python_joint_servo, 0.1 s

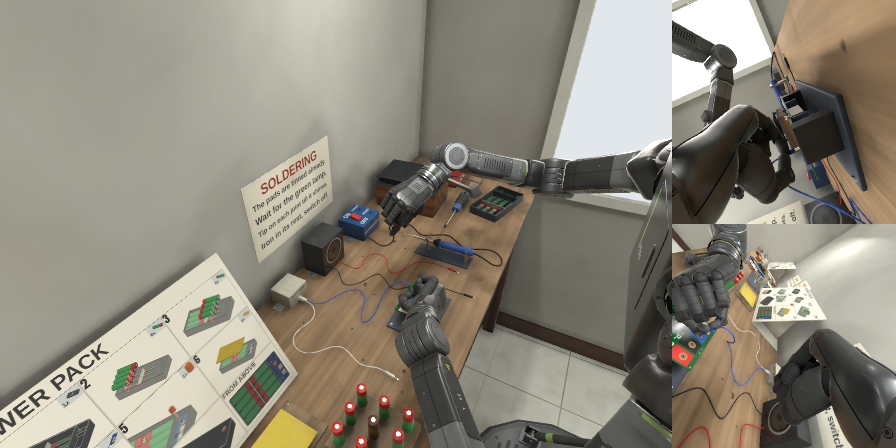R joints 53 37 -45 98 89 -54 -54, 526 -62 956, 39 34 -86, 2 93 37, 0, tips 25 44 80, 17 46 124, 6 44 75, -10 40 66, -22 39 60. L joints 24 38 -45 112 -98 30 60, 445 16 866, 82 -47 -32, 50 87 0, 0, tips 17 -37 106, 19 -52 108, 7 -45 63, -11 -43 56, -22 -41 51. Torso joints 281. Base. Camera 200 607 1487, 49 -67 -56, -83 -55 -7
right.servo_j([0.919, 0.649, -0.780, 1.711, 1.556, -0.934, -0.950])
right.gripper.move(0.000)
right.move_thumb(0.025, 0.044, 0.080)
right.move_index(0.017, 0.046, 0.124)
right.move_middle(0.006, 0.044, 0.075)
right.move_ring(-0.010, 0.040, 0.066)
right.move_little(-0.022, 0.039, 0.060)
left.servo_j([0.414, 0.667, -0.781, 1.961, -1.710, 0.520, 1.053])
left.gripper.move(0.000)
left.move_thumb(0.017, -0.037, 0.106)
left.move_index(0.019, -0.052, 0.108)
left.move_middle(0.007, -0.045, 0.063)
left.move_ring(-0.011, -0.043, 0.056)
left.move_little(-0.022, -0.041, 0.051)
torso.move(0.281)
base.move(0.000, 0.000, 0.000)

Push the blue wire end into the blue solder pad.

right.servo_j([0.920, 0.649, -0.780, 1.711, 1.556, -0.935, -0.950])
right.move_index(0.015, 0.048, 0.124)
left.servo_j([0.409, 0.668, -0.784, 1.958, -1.707, 0.520, 1.046])
left.move_thumb(0.022, -0.060, 0.091)
left.move_index(0.024, -0.031, 0.091)
